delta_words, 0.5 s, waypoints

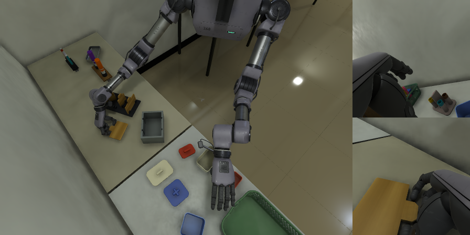R -410 997 467, 41 90 -12, -42 7 -90, 29, tips 16 16 109, 24 76 109, 5 44 74, -11 40 66, -27 37 59. L 134 728 75, -3 83 -56, 10 56 82, 96, tips 15 12 123, 26 -105 124, 5 -106 125, -16 -106 122, -40 -102 103. Base. Camera 996, -1 88 48, 100 1 0

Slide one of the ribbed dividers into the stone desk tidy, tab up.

R right 0 cw 1 close 9t500507500i500495501m500500500r500500499l500500500 L right 0 B500500500
